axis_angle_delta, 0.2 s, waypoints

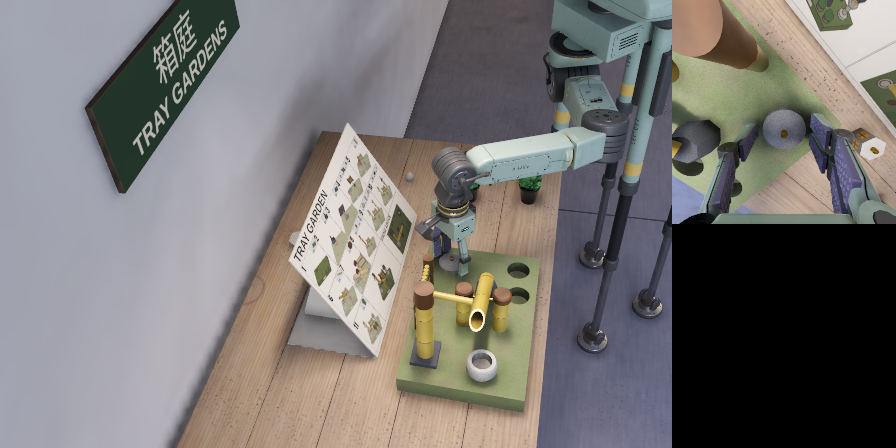R 768 275 914, 0 0 -100, 3 -100 0, 66. Base. Camera 1392 1175 2091, -27 -67 -69, -88 46 -10

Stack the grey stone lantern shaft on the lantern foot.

position: 0.0 -0.5 3.1; rotation: -0.99 -0.09 0.13 0.1
base: 0.0 0.0 0.0
